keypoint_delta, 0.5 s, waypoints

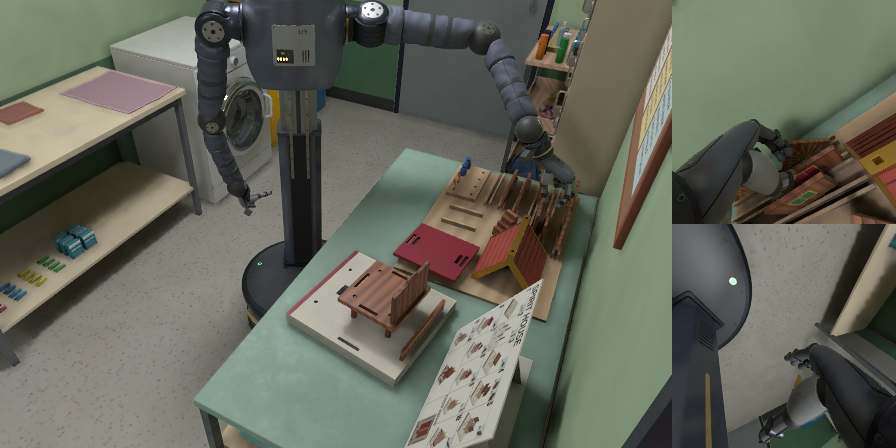R -298 1263 1755, 65 39 65, -66 71 24, 96, tips 15 -12 123, 21 106 124, 4 106 125, -13 107 122, -28 104 102. L 630 855 1197, 5 100 -3, -88 6 46, 18, tips 15 -30 125, 24 -63 125, 7 -63 125, -10 -40 66, -21 -39 60. Base. Camera 1821, 1 62 78, 100 -1 0

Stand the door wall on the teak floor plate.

R500500500 L503532501495501501503501496t500500500i500500500m500500499r500500500l500500500 B500500500
